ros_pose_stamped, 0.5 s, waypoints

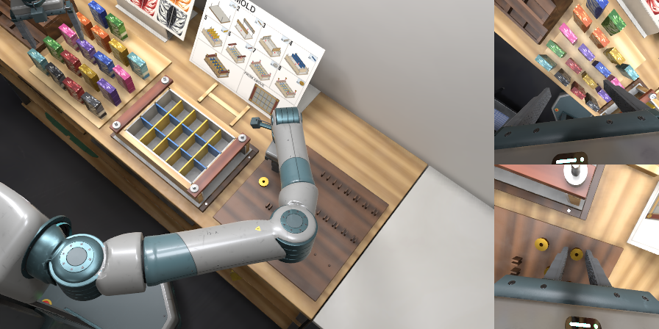R 638 -424 24, 0 0 -100, 100 -3 0, 42. L 599 306 223, 0 0 -100, 64 -76 0, 128. Camera 45 -619 1379, 36 19 -91, 47 -88 0
right_pose: {position: {x: 0.6379, y: -0.4237, z: 0.0241}, orientation: {x: 0.719, y: 0.695, z: 0.003, w: 0.000}}
right_gripper: {position: 0.0418}
left_pose: {position: {x: 0.5987, y: 0.3060, z: 0.2227}, orientation: {x: 0.939, y: 0.343, z: -0.003, w: 0.001}}
left_gripper: {position: 0.1280}

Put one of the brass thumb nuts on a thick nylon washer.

right_pose: {position: {x: 0.6385, y: -0.4236, z: 0.0239}, orientation: {x: 0.721, y: 0.693, z: 0.000, w: 0.001}}
right_gripper: {position: 0.0000}
left_pose: {position: {x: 0.5987, y: 0.3065, z: 0.2228}, orientation: {x: 0.940, y: 0.341, z: -0.001, w: -0.003}}
